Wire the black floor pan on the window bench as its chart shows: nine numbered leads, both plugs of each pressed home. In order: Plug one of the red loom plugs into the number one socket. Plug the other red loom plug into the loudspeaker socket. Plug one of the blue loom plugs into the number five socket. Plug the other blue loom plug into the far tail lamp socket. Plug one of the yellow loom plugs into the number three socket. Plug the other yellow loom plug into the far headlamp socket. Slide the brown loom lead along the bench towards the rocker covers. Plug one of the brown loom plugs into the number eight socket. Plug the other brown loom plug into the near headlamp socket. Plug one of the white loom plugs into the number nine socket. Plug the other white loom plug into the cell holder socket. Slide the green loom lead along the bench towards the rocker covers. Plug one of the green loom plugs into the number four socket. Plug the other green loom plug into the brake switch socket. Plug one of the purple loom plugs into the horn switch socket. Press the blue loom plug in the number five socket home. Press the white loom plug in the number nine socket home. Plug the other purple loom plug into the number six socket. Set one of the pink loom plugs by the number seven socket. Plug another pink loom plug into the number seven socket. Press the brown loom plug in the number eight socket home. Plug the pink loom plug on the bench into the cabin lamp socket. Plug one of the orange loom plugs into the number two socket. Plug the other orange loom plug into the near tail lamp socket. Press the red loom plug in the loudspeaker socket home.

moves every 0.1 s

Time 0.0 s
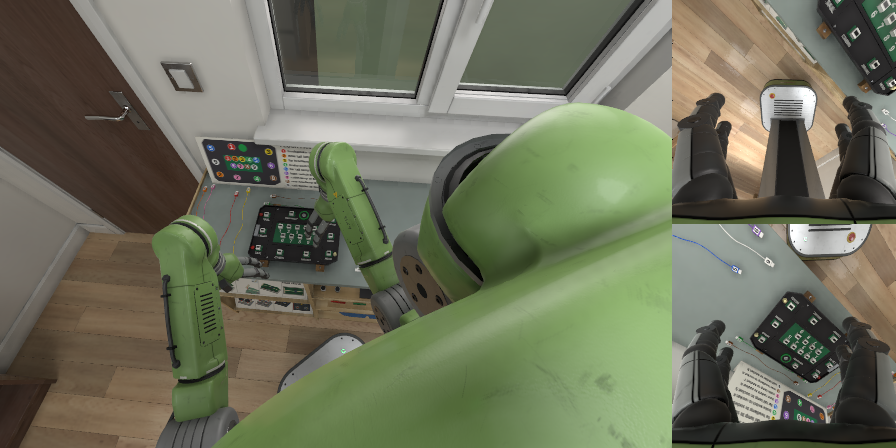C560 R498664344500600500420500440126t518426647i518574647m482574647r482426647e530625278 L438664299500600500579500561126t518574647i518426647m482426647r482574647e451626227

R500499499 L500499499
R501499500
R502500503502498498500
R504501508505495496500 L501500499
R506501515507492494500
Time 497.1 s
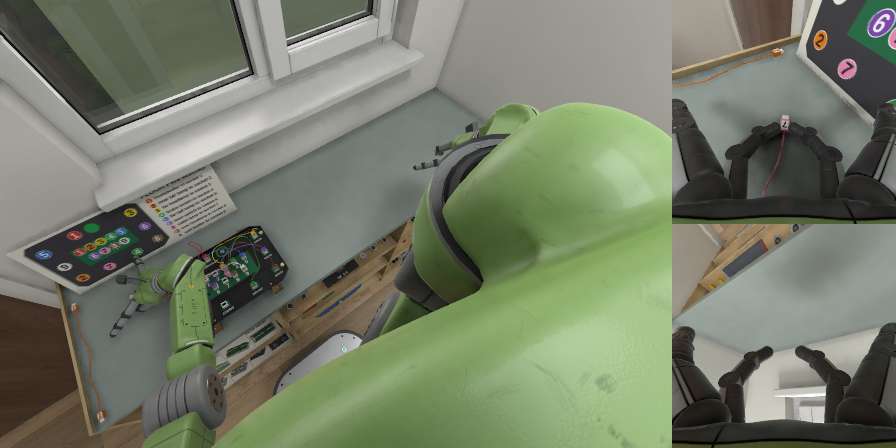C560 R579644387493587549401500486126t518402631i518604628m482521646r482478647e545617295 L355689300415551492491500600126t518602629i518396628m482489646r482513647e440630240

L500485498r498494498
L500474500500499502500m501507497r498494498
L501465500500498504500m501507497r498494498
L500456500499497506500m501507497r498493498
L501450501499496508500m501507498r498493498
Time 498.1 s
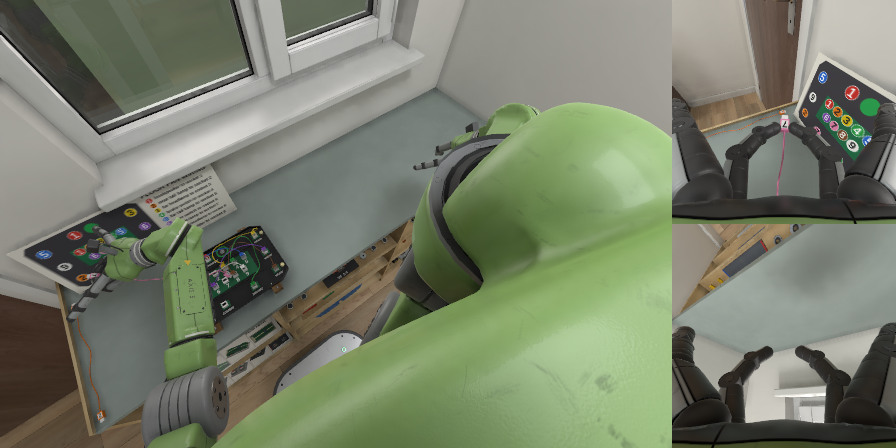C560 R579644387493587549401500486126t518402631i518604628m482521646r482478647e545617295 L361645302407530481480500598126t518602629i518396628m482489646r482513647e444624240

L525453505498495511500
L529457506497495510500
L532461506497495510500
L534465507498495509500
L535471507498496508500
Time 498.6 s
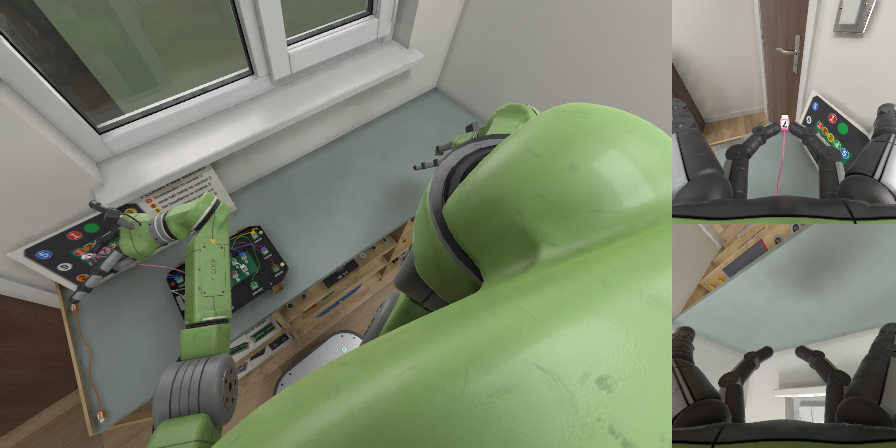C560 R579644387493587549401500486126t518402631i518604628m482521646r482478647e545617295 L377623306405514473473500596126t518602629i518396628m482489646r482513647e448621246

L535475507498497507500
L535479506498497506500
L535482506499497504500
L534484506499498503500
L532485506
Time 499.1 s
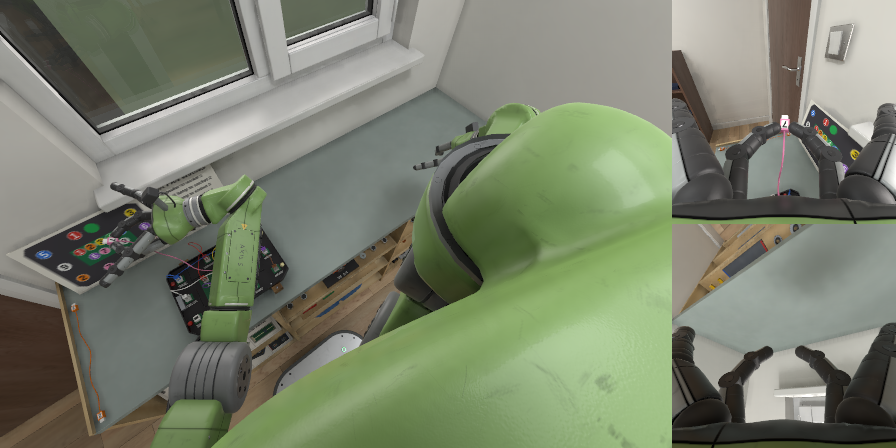C560 R579644387493587549401500486126t518402631i518604628m482521646r482478647e545617295 L395613309405505470470500595126t518602629i518396628m482489646r482513647e453619251

L528484505500499501500
L524483504500499501500
L518480503
L513479502
L508476500
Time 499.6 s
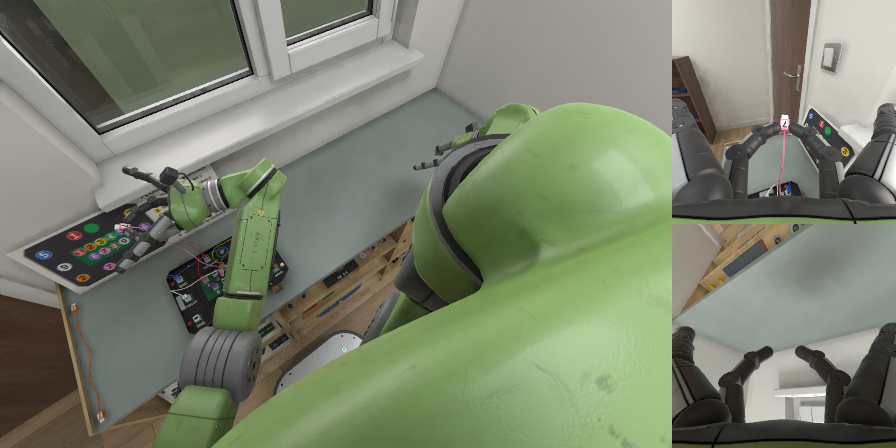C560 R579644387493587549401500486126t518402631i518604628m482521646r482478647e545617295 L405604312405504469469500595126t518602629i518396628m482489646r482513647e457616256

L505474499
L501471498
L499471498
L499474498
L499478498
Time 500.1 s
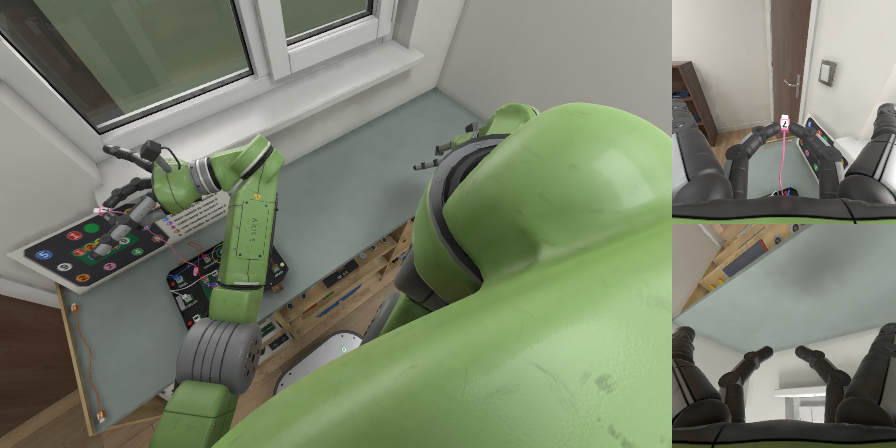C560 R579644387493587549401500486126t518402631i518604628m482521646r482478647e545617295 L406590312405504469469500595126t518602629i518396628m482489646r482513647e457611258

L499483498
L499488498
L500494498500500501500
hold
hold
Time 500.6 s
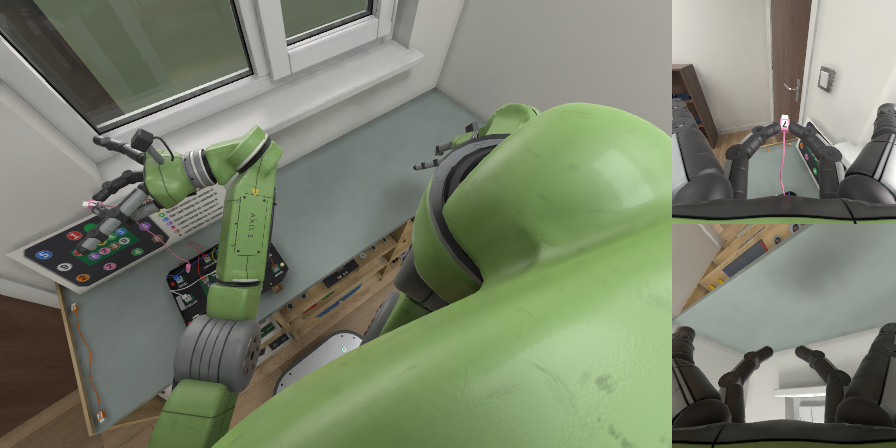C560 R579644387493587549401500486126t518402631i518604628m482521646r482478647e545617295 L406586312405504469469500595126t518602629i518396628m482489646r482513647e457609259

hold
hold
hold
L496500497
L492500494
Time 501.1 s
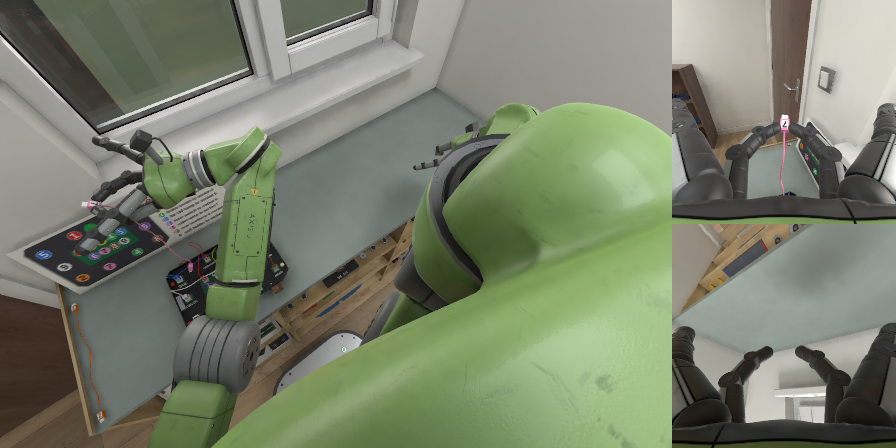C560 R579644387493587549401500486126t518402631i518604628m482521646r482478647e545617295 L405586311405504469469500595126t518602629i518396628m482489646r482513647e457609259

L486499489
L480499485
L474500482
L470501480
L467503477
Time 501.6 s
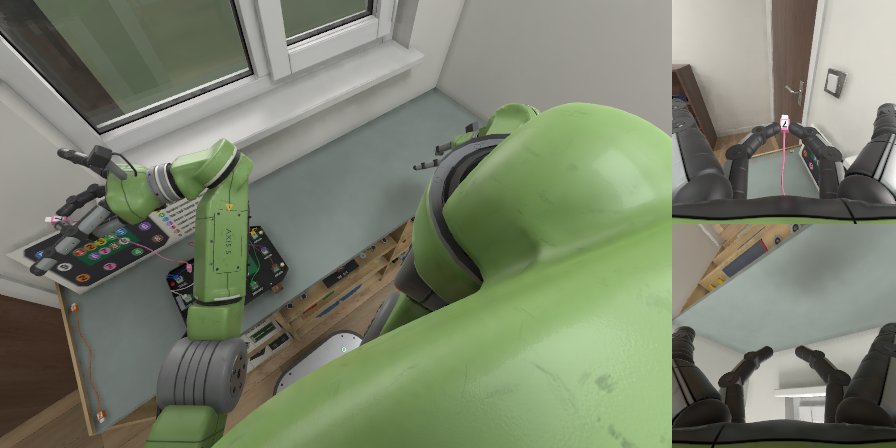C560 R579644387493587549401500486126t518402631i518604628m482521646r482478647e545617295 L392586304405504469469500595126t518602629i518396628m482489646r482513647e453611252

L464505475
L460508474
L457510473
L458514473
L461516474
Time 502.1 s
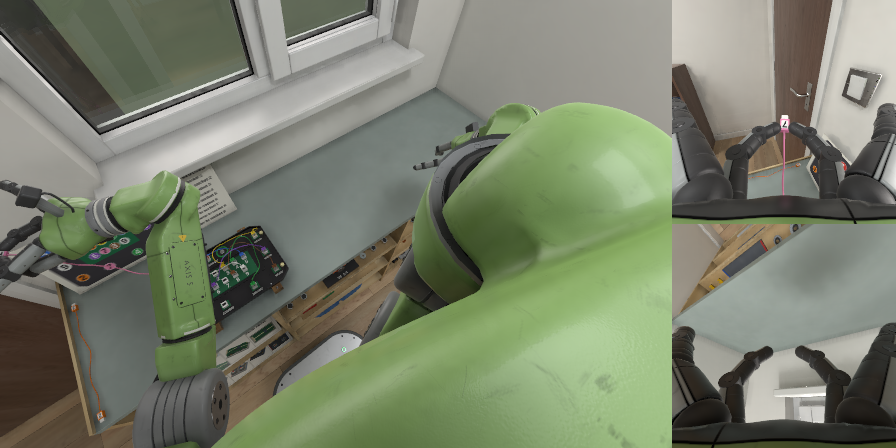C560 R579644387493587549401500486126t518402631i518604628m482521646r482478647e545617295 L372592291405504469469500595126t518602629i518396628m482489646r482513647e448614240

L466519477
L471521480
L476523483
L479524485
L482524488
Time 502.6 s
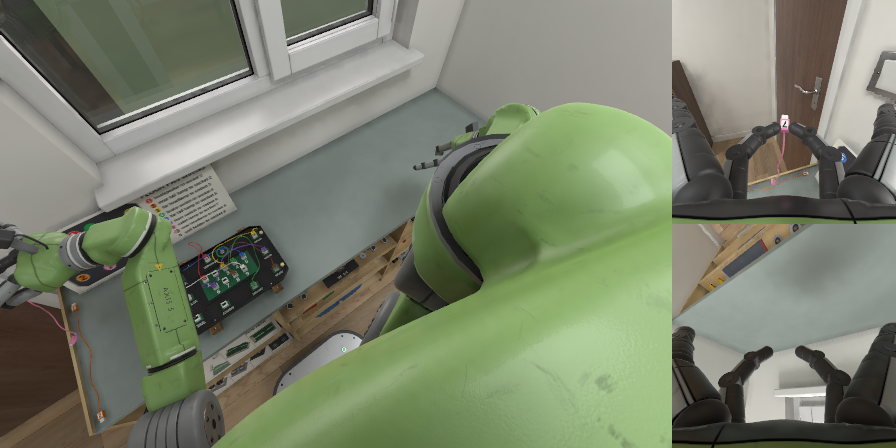C560 R579644387493587549401500486126t518402631i518604628m482521646r482478647e545617295 L358603282405503469469500595126t518602629i518396628m482489646r482513647e446617232

L487523491
L494523495
L502522499
L512520504
L522517509
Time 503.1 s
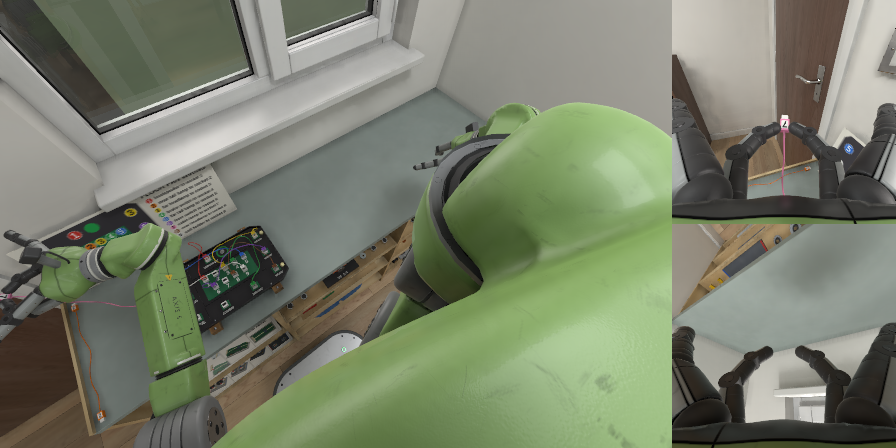C560 R579644387493587549401500486126t518402631i518604628m482521646r482478647e545617295 L359614282405503469469500595126t518602629i518396628m482489646r482513647e447620230

L532515514500500499500
L538514517501500497500
L542516519502499496500
L544519520502499494500
L542521519505498492500
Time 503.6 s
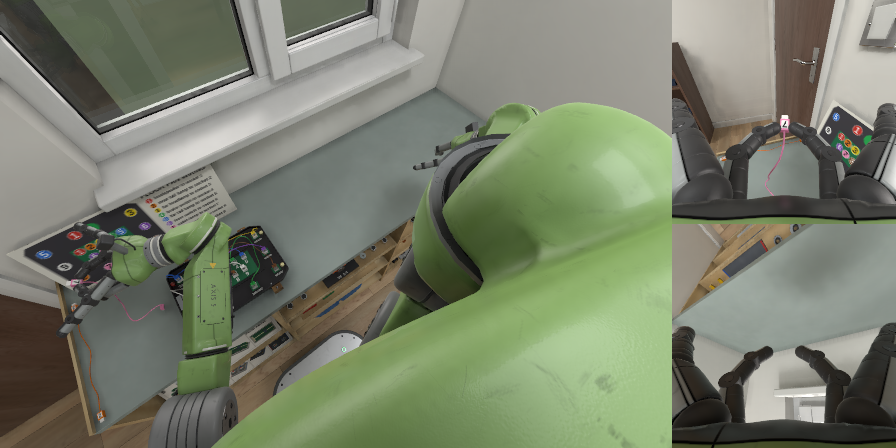C560 R579644387493587549401500486126t518402631i518604628m482521646r482478647e545617295 L379623292406510469469500595126t518602629i518396628m482489646r482513647e450622234

L538521517508497490500
L532519513512494490500
L525517509516491490500
L518514505520487491500
L513512503523485491500
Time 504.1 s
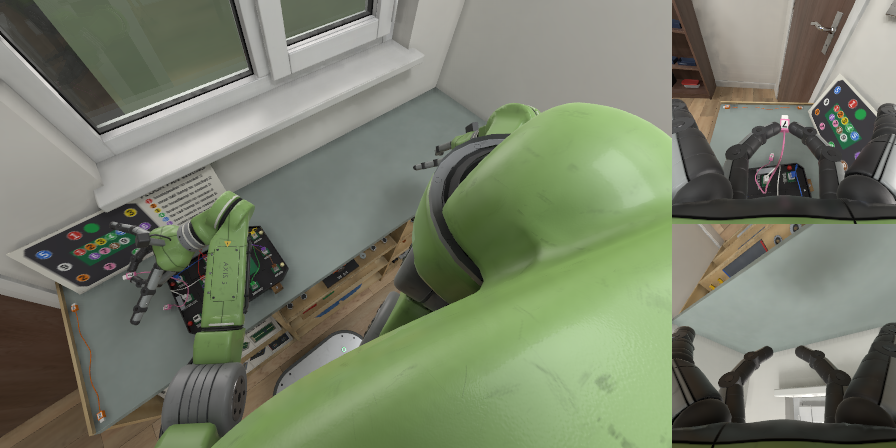C560 R579644387493587549401500486126t518402631i518604628m482521646r482478647e545617295 L394633297414533462454481587126t518602629i518396628m482489646r482513647e451621244

L511511502524485491500
L510511502525485491500
L511512501524485492500
L511512500524485492500
L512513500524485491500
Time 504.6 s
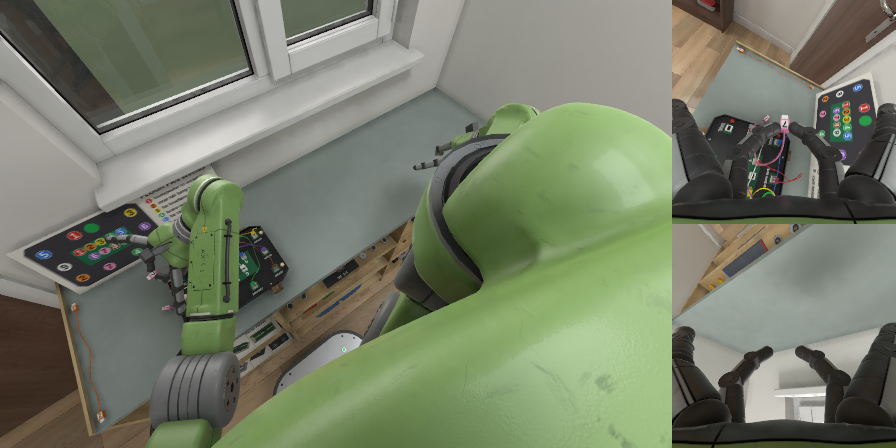C560 R579644387493587549401500486126t518402631i518604628m482521646r482478647e545617295 L400641299431561462430457557126t518602629i518396628m482489646r482513647e450615247

L512513501524485491500
L512513501524485492500
L512513501524485492500
L513514501524485492500
L513514501524485492500
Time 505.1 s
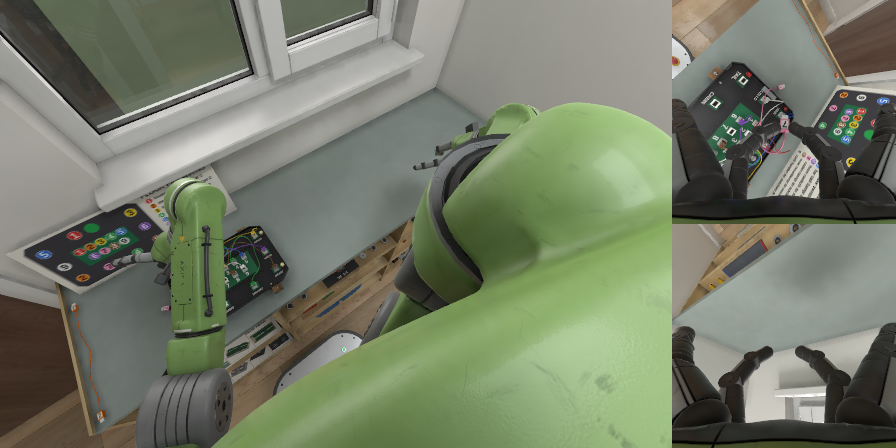C560 R579644387493587549401500486126t518402631i518604628m482521646r482478647e545617295 L407649300449583477414452516126t518602629i518396628m482489646r482513647e449612241

Re500501500 L513514501523485492500e500501479
L513514502523485491500e501503477
Re500501501 L514515502524486492500e502509475
Re500499500 L514516502524486492500e503514472
L514515502524485492500
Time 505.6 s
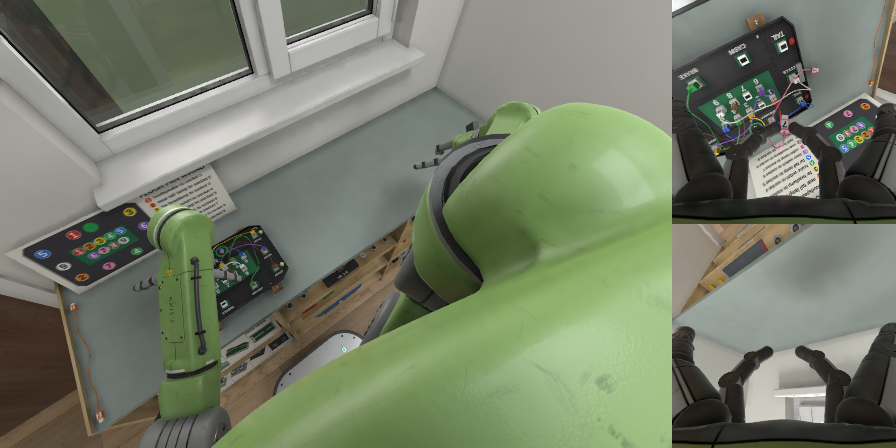C560 R579643387493587549401500486126t518402631i518604628m482521646r482478647e545616295 L415656303464593504409466474126t518602629i518396628m482489646r482513647e450615228

L514515503523485492500
L514515503523486492500
L514516503523487493500
L512514503520488494500
L509512502516491495500
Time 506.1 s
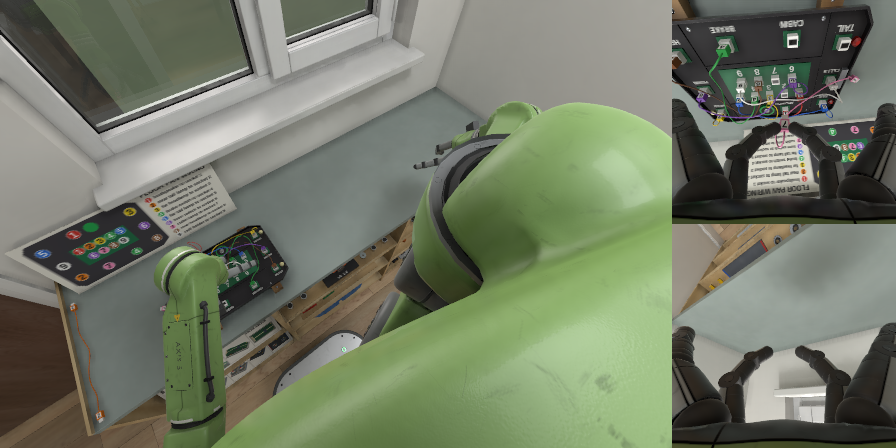C560 R579643387493587549401500486126t518402631i518604628m482521646r482478647e545616296 L422663306471590531417493445126t518602629i518396628m482489646r482513647e453621213

L506509501511494496500
L503506500507497498500
L502503500503499499500
hold
hold
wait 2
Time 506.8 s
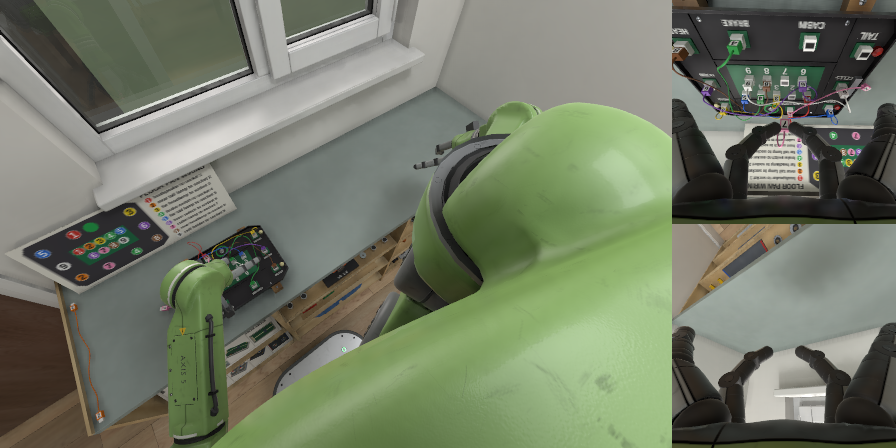C560 R579643387493587549401500486126t518402631i518604628m482521646r482478647e545616296 L423666307472588538419500441126t518602629i518396628m482489646r482513647e454623208

Re499494499 L500503499500499500500e500494499
L500507499501498500500e500495499
L501513500501497499500e500499499
Re500501500 L501519499501496499500e500506500
L500520500
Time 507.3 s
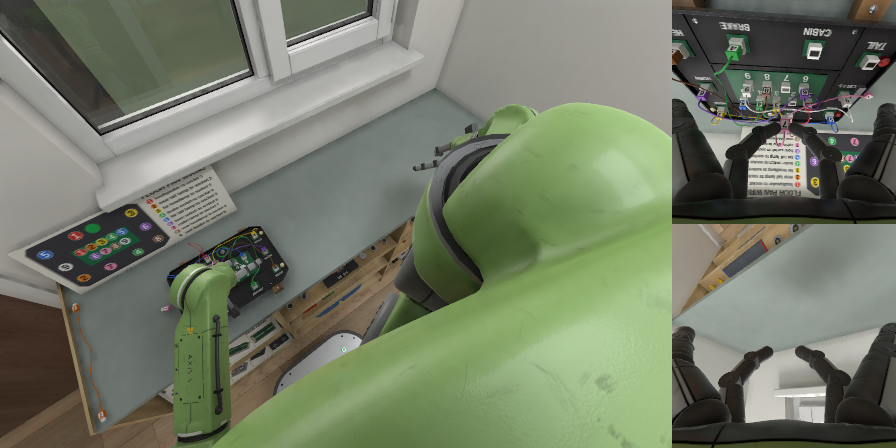C560 R579645387493587549401500486126t518402631i518604628m482521646r482478647e545616295 L424672307472588537422501438126t518602629i518396628m482489646r482513647e454624208

L500521499
L500520499
L500517499
L500512499
L500507498
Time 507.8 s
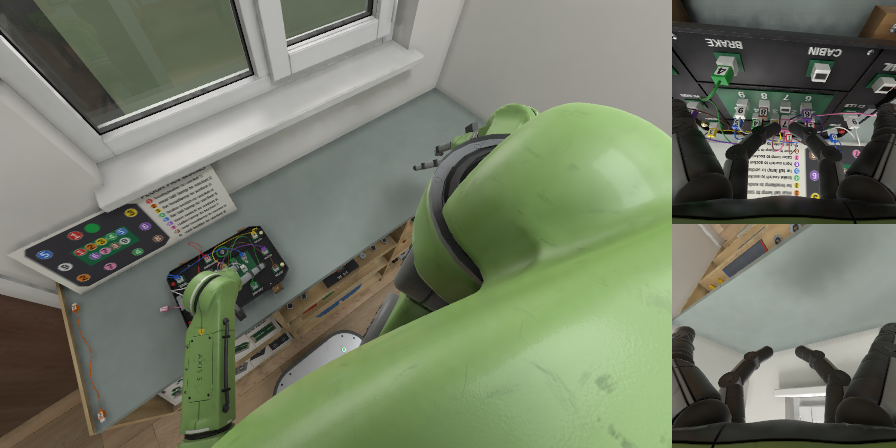C560 R579644387493587549401500486126t518402631i518604628m482521646r482478647e545616295 L424682308471588537422501437126t518602629i518396628m482489646r482513647e454626208

L500503499
hold
hold
L500499499
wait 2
L500500499500499499500
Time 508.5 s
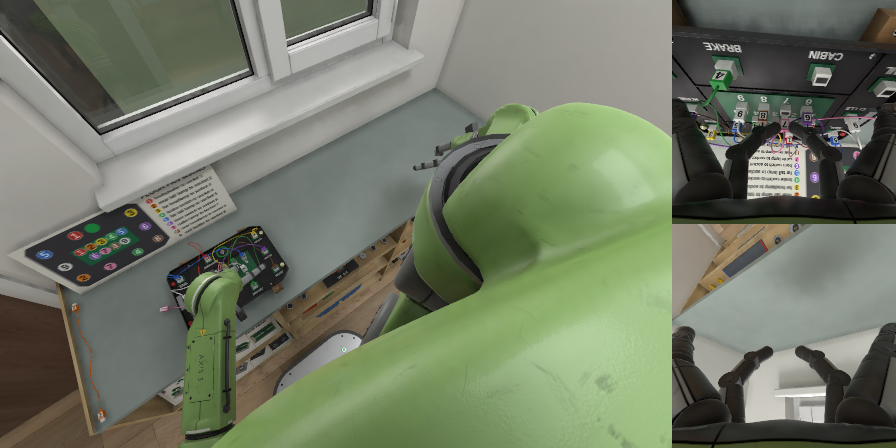C560 R579644387493587549401500486126t518402631i518604628m482521646r482478647e545616295 L424682307471588537422501437126t518602629i518396628m482489646r482513647e454626208

L500501498
L500502498500499500500
L500504498500499500500
L500504499
L500504499
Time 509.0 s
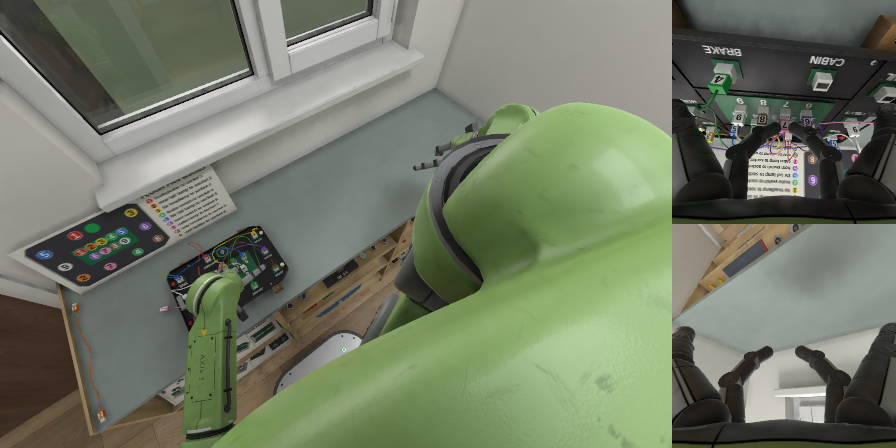C560 R579644387493587549401500486126t518402631i518604628m482521646r482478647e545616295 L424684307471588537423502436126t518602629i518396628m482489646r482513647e454626208

hold
hold
hold
L499500499
L499498499
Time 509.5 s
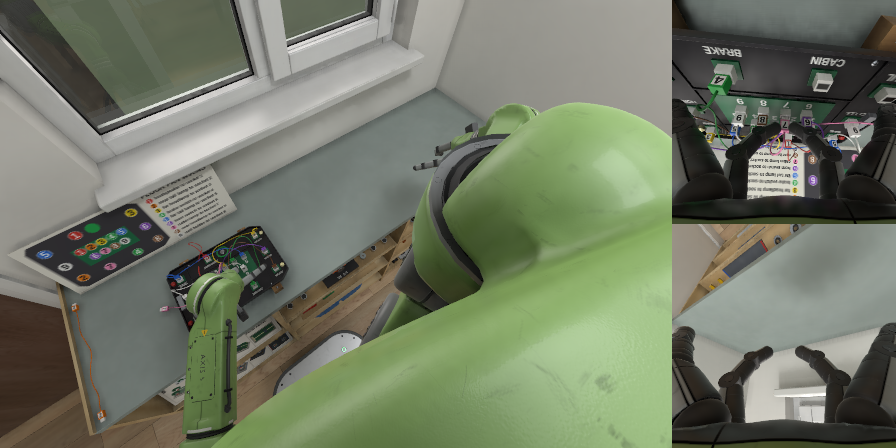C560 R579644387493587549401500486126t518402631i518604628m482521646r482478647e544616295 L424684307471588537423502436126t518602629i518396628m482489646r482513647e454626208

hold
L500498498
L500499498
L500500499
L500502499
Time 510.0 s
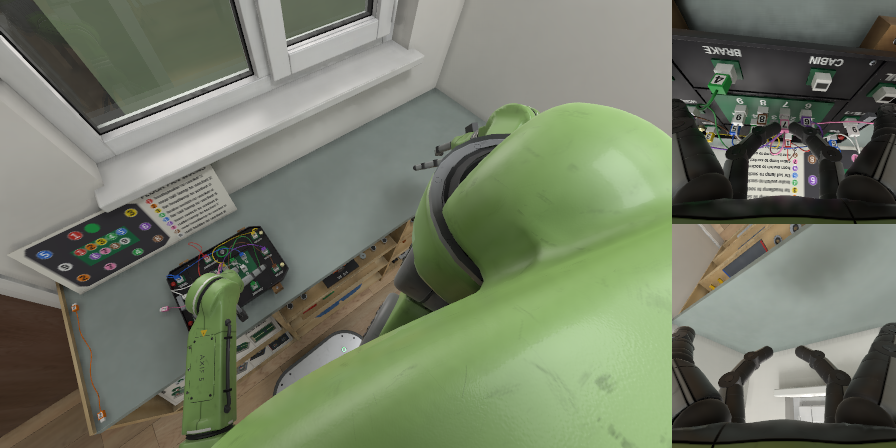C560 R579644387493587549401500486126t518402631i518604628m482521646r482478647e545616295 L424684307471588537423502436126t518602629i518396628m482489646r482513647e454626208

L500503499
hold
hold
L499500499
L499498499
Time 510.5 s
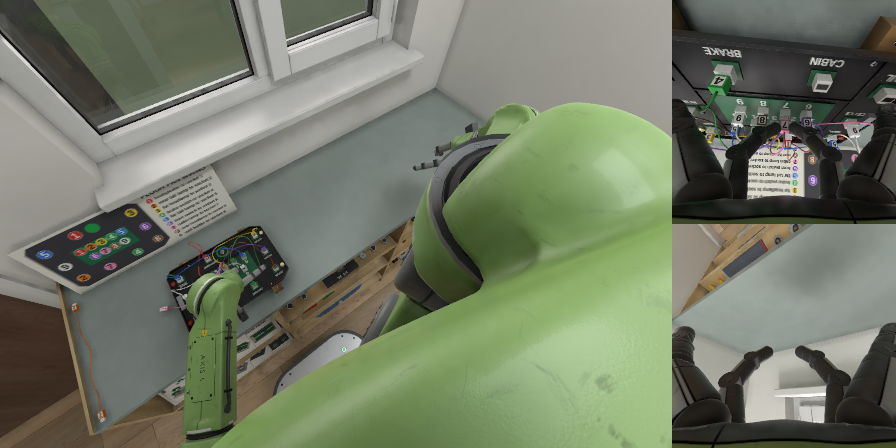C560 R579645387493587549401500486126t518402631i518604628m482521646r482478647e544616295 L424684307471588537423502436126t518602629i518396628m482489646r482513647e454626208

L500498498
hold
hold
L500500499
L500502499
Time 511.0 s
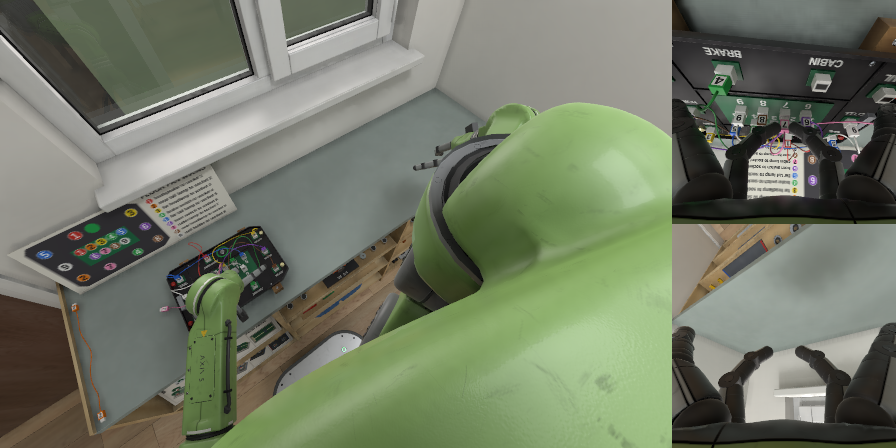C560 R579644387493587549401500486126t518402631i518604628m482521646r482478647e545616295 L424684307471588537423502436126t518602629i518396628m482489646r482514647e454626207

L500503499
hold
hold
L499502499
L499503499
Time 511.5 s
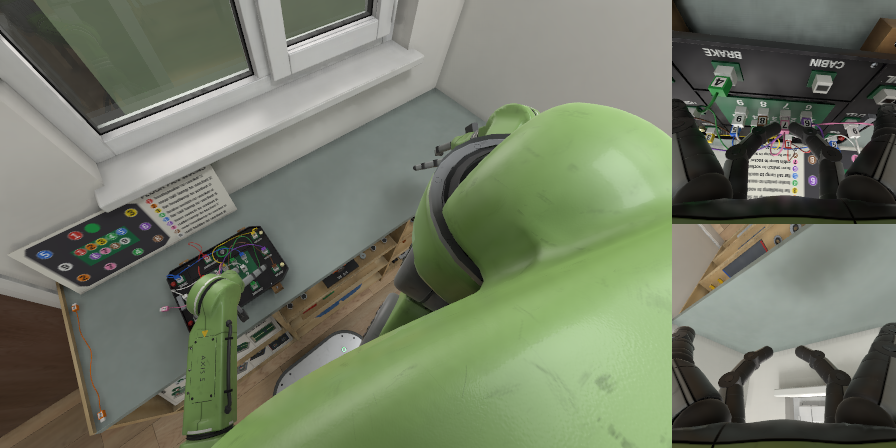C560 R579644387493587549401500486126t518402631i518604628m482521646r482478647e544616295 L424684307471588537423502436126t518602629i518396628m482489646r482513647e454626208

L499503499
L499503499
L499503499
hold
L499503499
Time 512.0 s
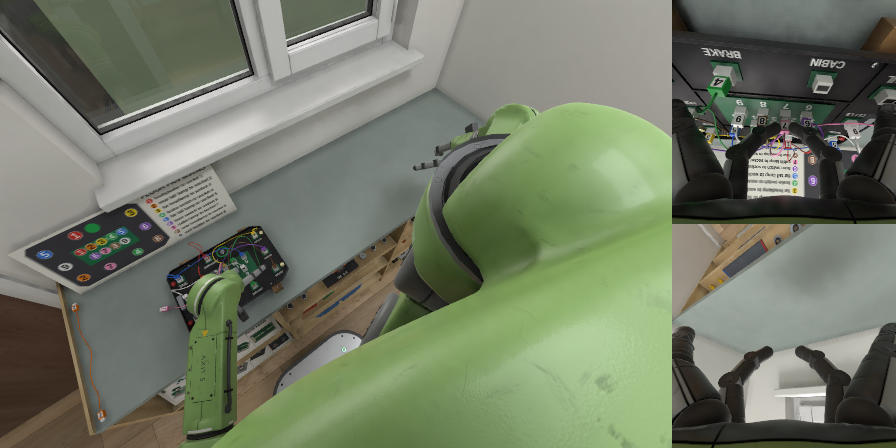C560 R579644387493587549401500486126t518402631i518604628m482521646r482478647e544616295 L424684307471588537423502436126t518602629i518396628m482490645r482513647e454626208

hold
hold
L499501499
L499500499500500500500
hold
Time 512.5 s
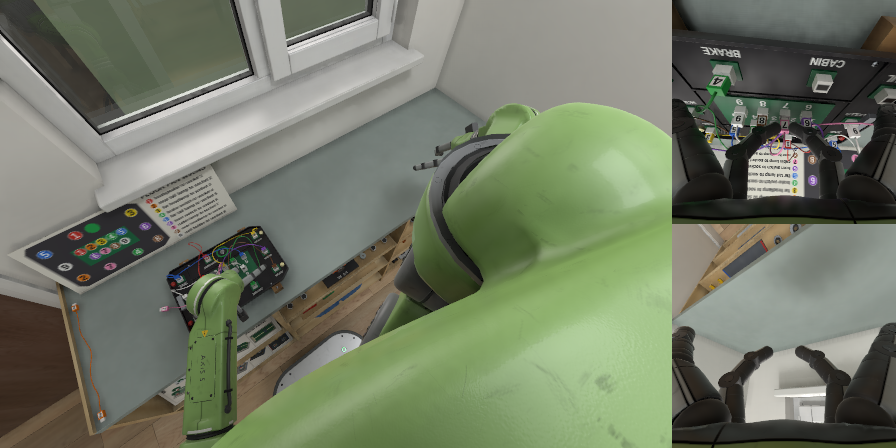C560 R579644387493587549401500486126t518402631i518604628m482521646r482478647e545616295 L424684307471588537423502436126t518602629i518396628m482489646r482513647e454626208

hold
Lm500496500r500502500
Lm500493500r500504500
Lm500491500r500505500
L500500499m500491500r500505500
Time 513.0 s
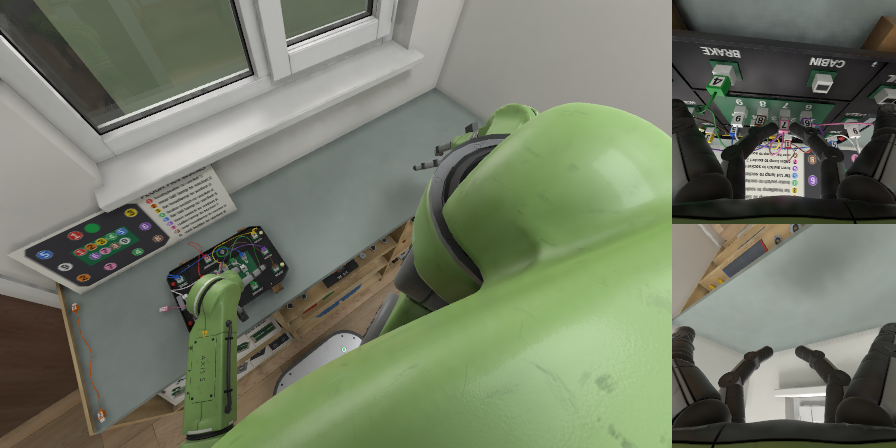C560 R579644387493587549401500486126t518402631i518604628m482521646r482478647e545616295 L424684307471588537423502436126t518602629i518396628m482485645r482515646e454626208

Lm500492501r500505501
Lm500494502r500505502
Lm500498503r500504503
Lm500503502r500503503
Lm500507502r500502503
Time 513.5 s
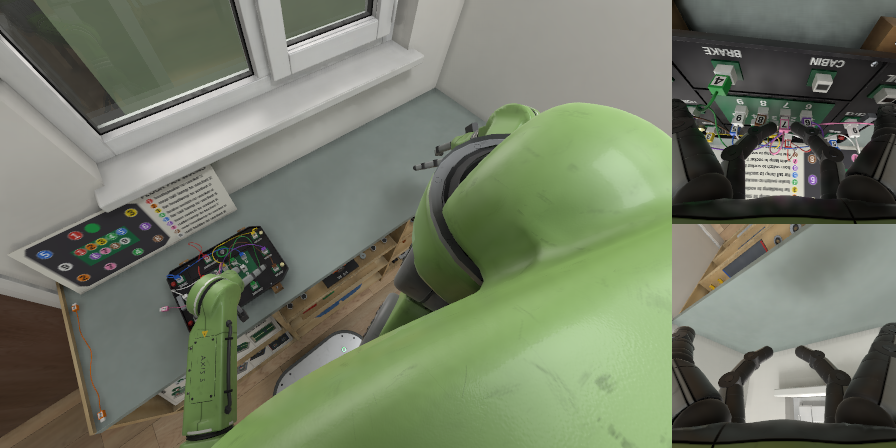C560 R579644387493587549401500486126t518402631i518604628m482521646r482478647e544616295 L424684307471588537423502436126t518602629i518396628m482485646r482516648e454626208

Lm500508501r500500502
Lm500507500r500499500
Lm500500499r500499498
Lm500495498r500501497
Lm500492499r500503498
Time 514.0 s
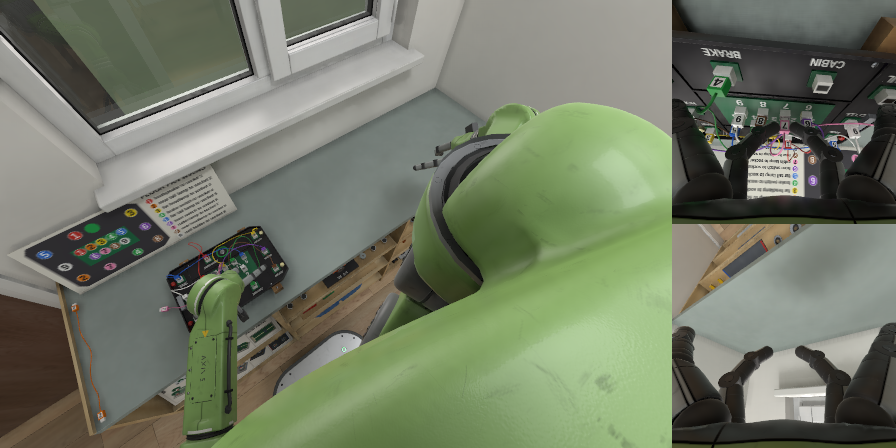C560 R579644387493587549401500486126t518402631i518604628m482521646r482478647e545616295 L424684307471588537423502436126t518602629i518396628m482487645r482515646e454626207

Lm500492498r500502497
Lm500492499r500503499
Lr500502501
L499499499500501500500m500496502r500500502
L499496500500502501500m500501503r500496502
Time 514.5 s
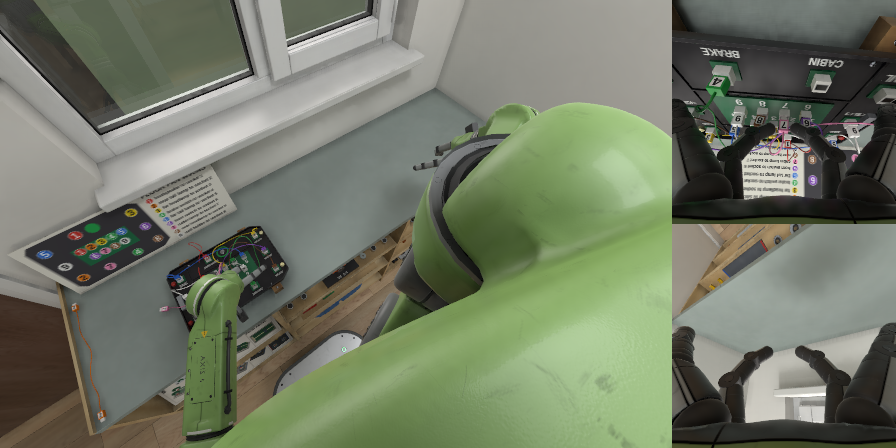C560 R579644387493587549401500486126t518402631i518604628m482521646r482478647e545616295 L424684307471588537423502436126t518602629i518396628m482482644r482516646e454626207

L498494500499504501500m500508501r500493501
L498493500499505501500m500508501r500497501
L498494500m500505500r500501500
L499497500500501501500m500500501r500504500
L499499499m500497500
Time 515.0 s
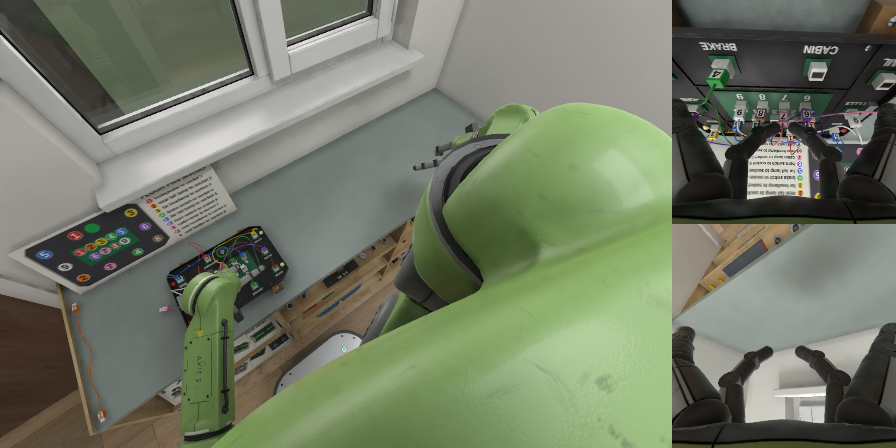C560 R579644387493587549401500486126t518402631i518604628m482521646r482478647e545616295 L423681307471588538420500440126t518602629i518396628m482488646r482514647e454626208

hold
Lm500498500
Lm500507499r500491498
hold
hold
hold
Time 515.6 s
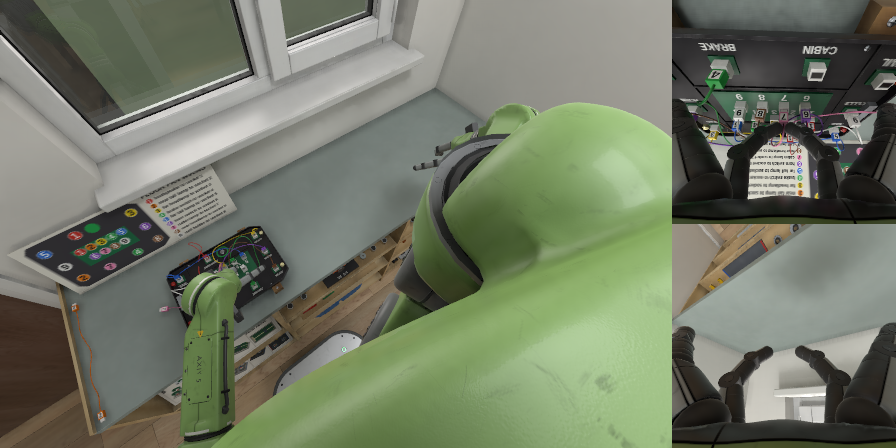C560 R579644387493587549401500486126t518402631i518604628m482521646r482478647e545616295 L423681307471588538420500440126t518602629i518396628m482492645r482508646e454626207

Lm500502500r500498500
Lm500504500r500496500
Lm500506499r500495499
Lm500507498r500493498
Lt500501499m500508497r500492497
Lm500509496r500490496
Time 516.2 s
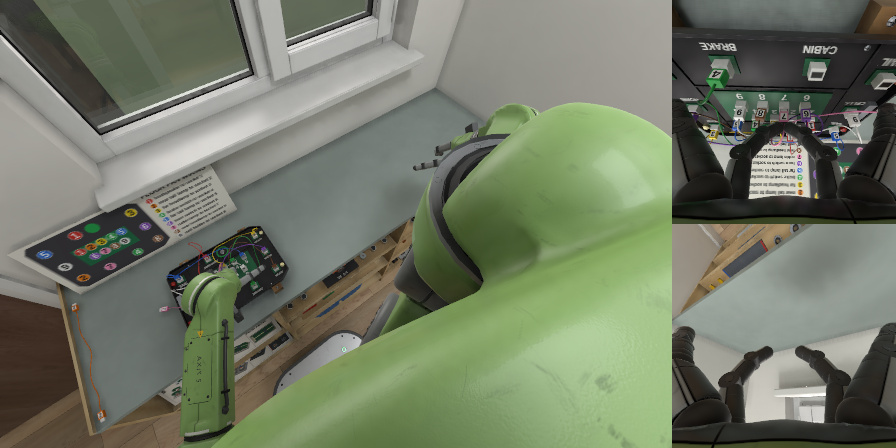C560 R579645387493587549401500486126t518402631i518604628m482521646r482478647e545616295 L423681307471588538420500440126t518603628i518396628m482493647r482508647e454626207

Lm500510495r500489494
Lm500511494
hold
L499501499
L499502499
L499503499
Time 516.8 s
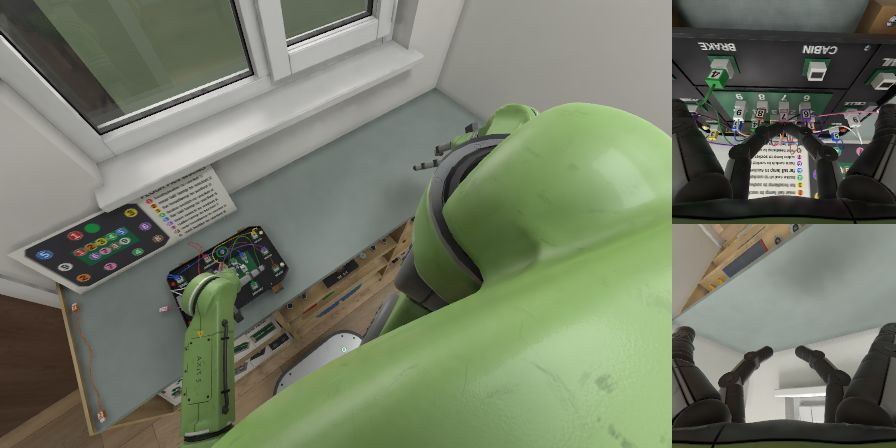C560 R579645387493587549401500486126t518402631i518604628m482521646r482478647e544616295 L423681307471588538420500440126t518603628i518396628m482492646r482508646e454626207

L499505499
Lm500503499r500497499
L499504498m500504499r500495498
Lm500505498r500494498
Lm500507498r500492497
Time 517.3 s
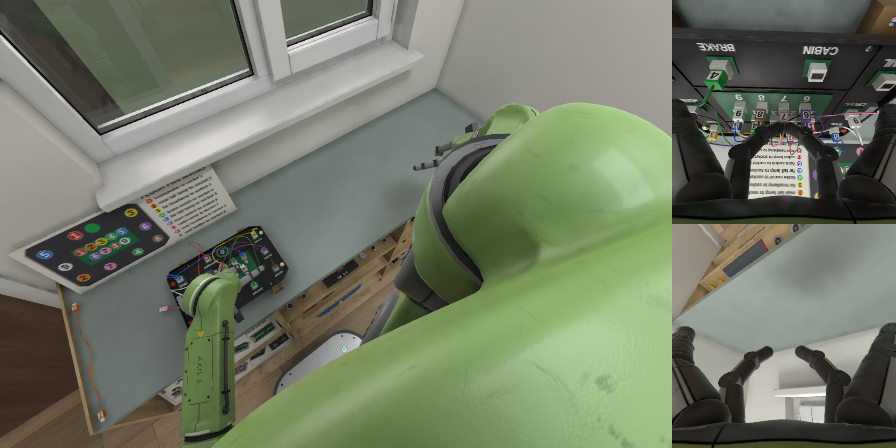C560 R579645387493587549401500486126t518402631i518604628m482521646r482478647e544616295 L423682308471588539420500440126t518603628i518396628m482492646r482508646e454626207

Lm500508497r500491497
Lm500509497r500489496
hold
hold
L499503499500500500500
hold
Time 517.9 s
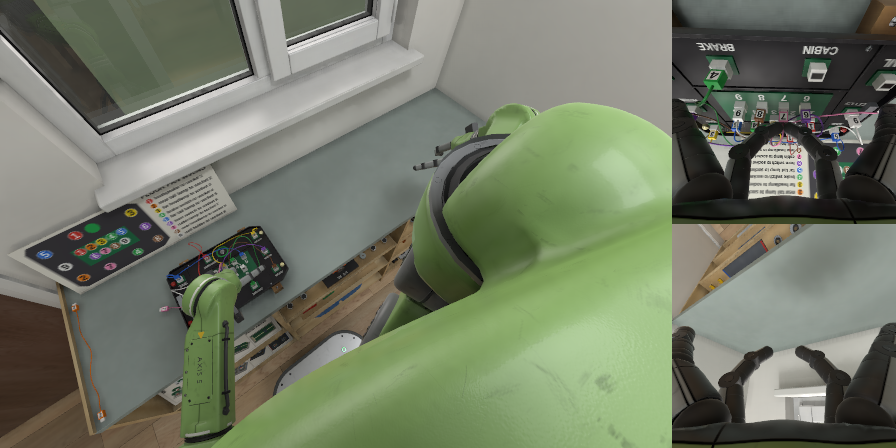C560 R579644387493587549401500486126t518402631i518604628m482521646r482478647e544616295 L423682308471587539420500440126t518603628i518396628m482492646r482507646e454626207

L499505500
L499507500
L499509499m500503499r500498499
L499508499m500504498
L499509498m500506497r500496497
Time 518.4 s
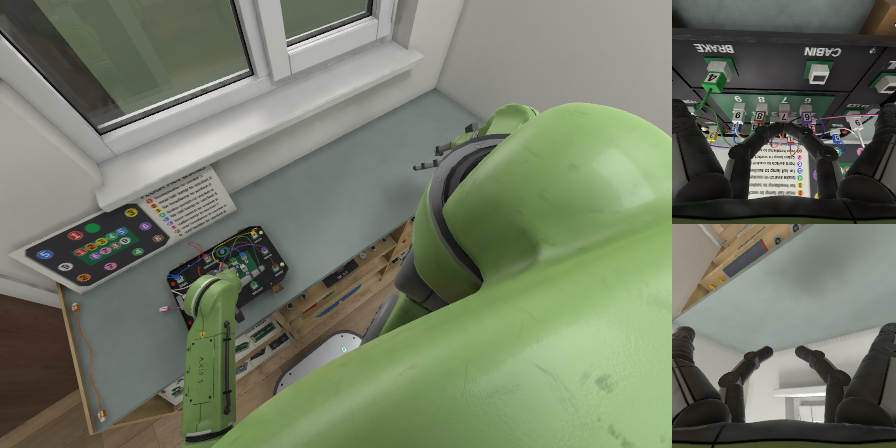C560 R579644388493587549401500486126t518402631i518604628m482521646r482478647e544616296 L423683308470587540420500440126t518603628i518396628m482492646r482508646e454627208

Lm500507497r500495497
Lm500508497r500493497
L498508499m500510497r500490497
hold
hold
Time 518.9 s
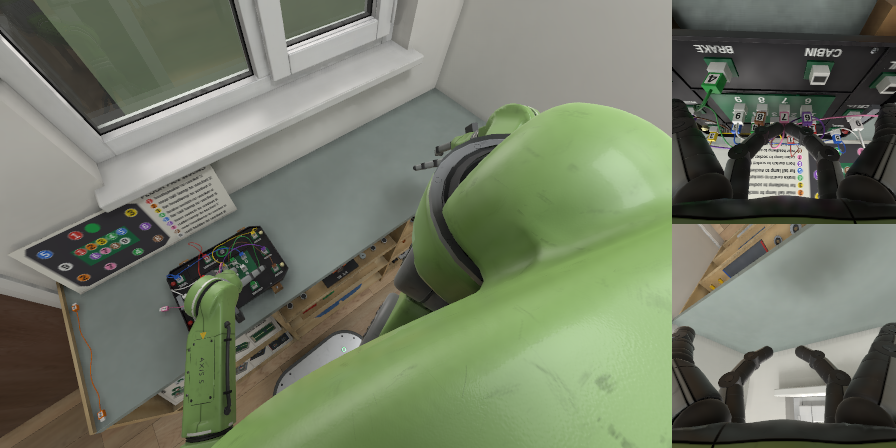C560 R579644388493587549401500486126t518402631i518604628m482521646r482478647e544616296 L422683308470587540420500440126t518603628i518396628m482493645r482508645e454627207

L498507498
L498505499
L498502499
L499500499
L498499499
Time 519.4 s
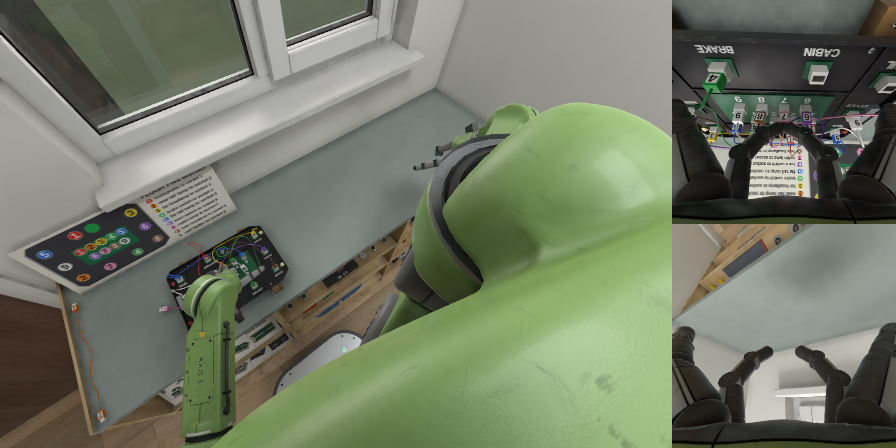C560 R579644387493587549401500486126t518402631i518604628m482521646r482478647e544616295 L423683308471587539420500440126t518603628i518396628m482492646r482508646e454626207

Lm500502499r500498499
Lm500503498r500496498
Lm500505498r500495498
Lm500495499r500505499
Lm500492499r500508499
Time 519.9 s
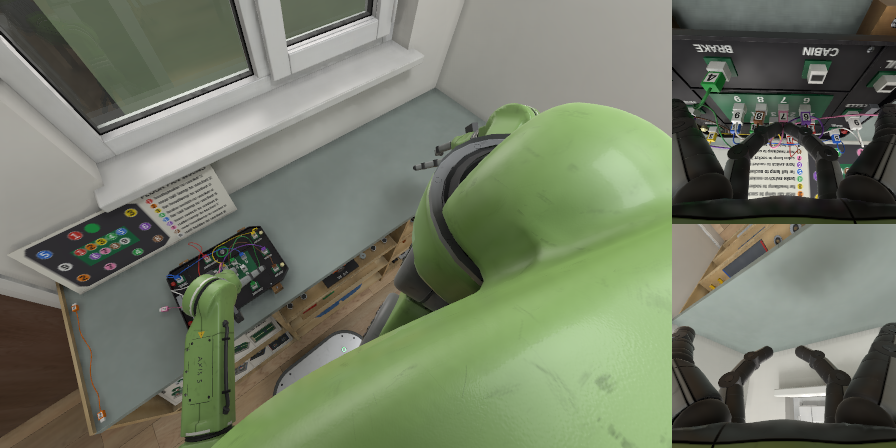C560 R579644387493587549401500486126t518402631i518604628m482521646r482478647e544616295 L423683307471588539420500440126t518603628i518396628m482491645r482508645e454626207

Lr500508499
Lm500493500r500506501
Lm500498501r500502501
Lm500501501r500500501
Lm500502501r500500501
Lt500499501m500502501r500500501
L500500499r500500501
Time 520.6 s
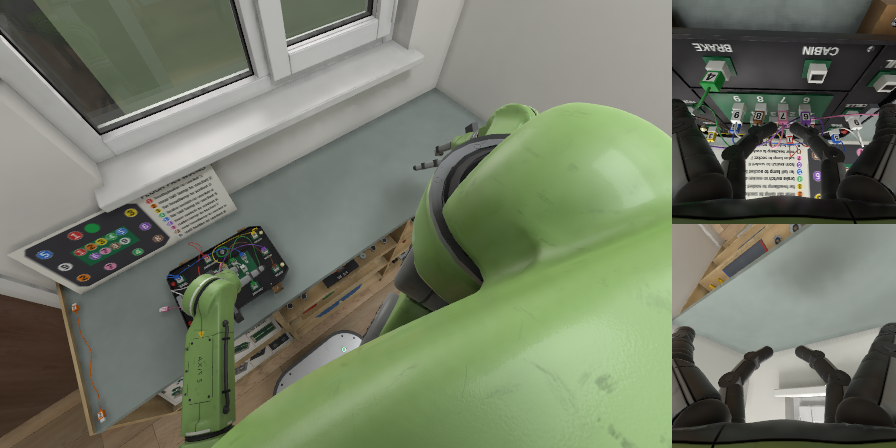C560 R579644387493587549401500486126t518402631i518604628m482521646r482478647e545616295 L423683308471588539420500440126t518602629i518396628m482485647r482515646e454626207

hold
hold
L500494499
L500487499
L502479501
L504476503
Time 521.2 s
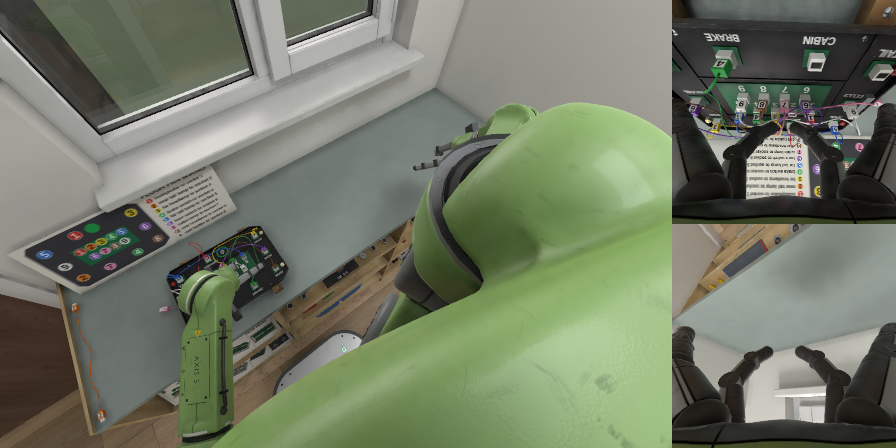C560 R579644387493587549401500486126t518402631i518604628m482521646r482478647e545616295 L423677308471588539420500440126t518602629i518396628m482485647r482515647e454625207

L510482507
L514494510
L513507509
L508516505
L503517502
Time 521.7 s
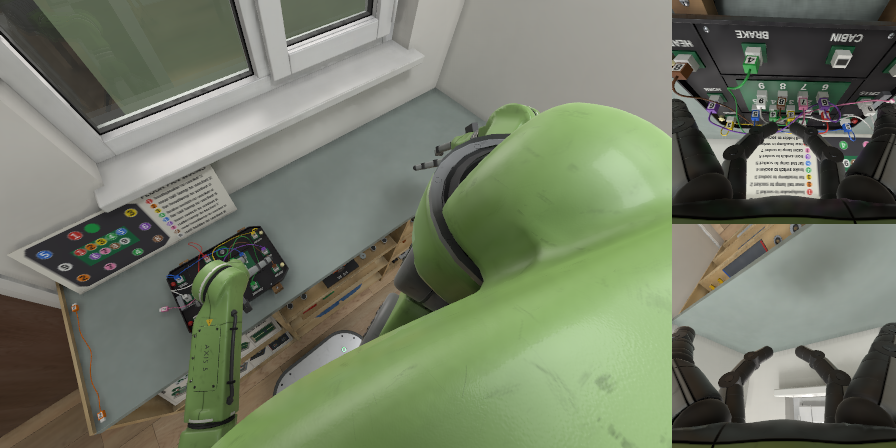C560 R579645387493587549401500486126t518402631i518604628m482521646r482478647e545616295 L429678312471588538420499440126t518602629i518396628m482485647r482515647e453625211

L501512500
L500505499
hold
hold
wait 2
L500502499
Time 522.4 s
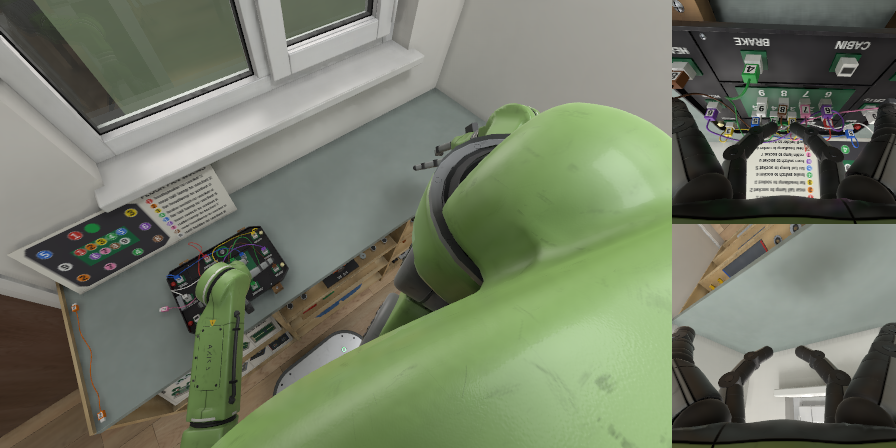C560 R579645387493587549401500486126t518402631i518604628m482521646r482478647e545616295 L429680312471588539420500440126t518602629i518396628m482485647r482515647e453626211

L501505499
L501506499
L501505498
hold
L500501498500500500500
